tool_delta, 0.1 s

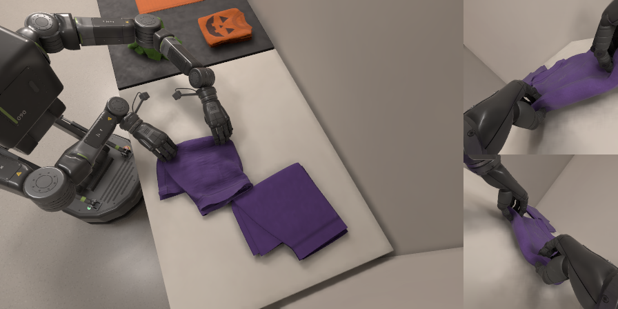R -205 864 413, 36 91 -22, 77 -42 -48, 3, tips 17 45 120, 21 62 124, 4 63 124, -13 61 122, -28 62 109. L -39 861 461, 16 90 -41, -33 45 83, 3, tips 16 -45 120, 21 -63 125, 4 -63 124, -13 -62 122, -28 -62 109. Base. Camera 1682, 1 91 42, 100 -2 0

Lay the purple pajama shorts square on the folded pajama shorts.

R500501501498500500497t502523488i500482493m500492497r500497499l500498500 L500500502500500500497t503477488i499520493m500508497r500503499l500501500 B500500500
